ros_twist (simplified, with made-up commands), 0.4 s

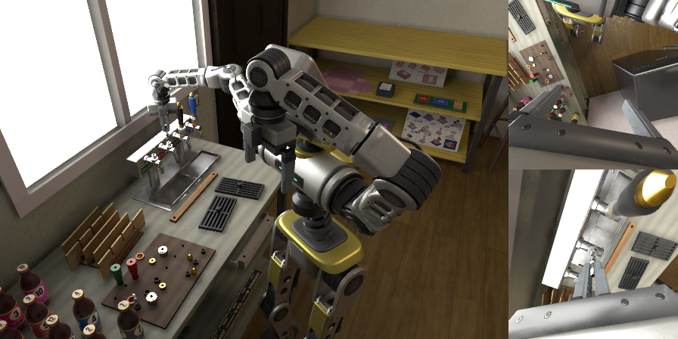R 158 -723 286, 0 -1 -100, -92 39 0, 7. L 280 136 643, 0 0 -100, 0 100 0, 110. Base. Camera 665 661 1124, -45 -67 -59, -82 57 -1

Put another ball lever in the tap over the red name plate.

right_twist: {linear: {x: -0.006, y: -0.005, z: -0.013}, angular: {x: 0.00, y: 0.00, z: 0.00}}
right_gripper: {position: 0.000}
left_twist: {linear: {x: 0.000, y: 0.000, z: 0.000}, angular: {x: 0.00, y: 0.00, z: 0.00}}
left_gripper: {position: 0.110}
cmd_vel: {linear: {x: 0.000, y: 0.000}, angular: {z: 0.000}}
